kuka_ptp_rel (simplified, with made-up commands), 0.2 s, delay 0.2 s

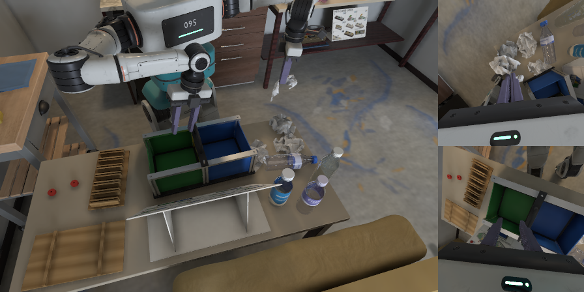R joints 107 35 -100 117 -79 99 88, 367 -184 1002, -4 -27 -96, 14 95 -28, 49. L joints 103 58 -89 115 -78 98 -73, 398 251 1037, 0 -1 -100, 76 -65 1, 2. Torso joints 383. Base. Camera 892 -409 1616, -50 36 -79, 58 82 1

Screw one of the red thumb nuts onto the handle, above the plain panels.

R: PTP_REL {A1 2.11, A2 10.76, A3 -1.05, A4 6.02, A5 -2.44, A6 -0.53, A7 -12.67}
L: PTP_REL {A1 0.17, A2 -0.06, A3 0.10, A4 -0.07, A5 0.19, A6 0.19, A7 0.03}
L: GRIP(0.0)
SET_torso({t1 -1.6})
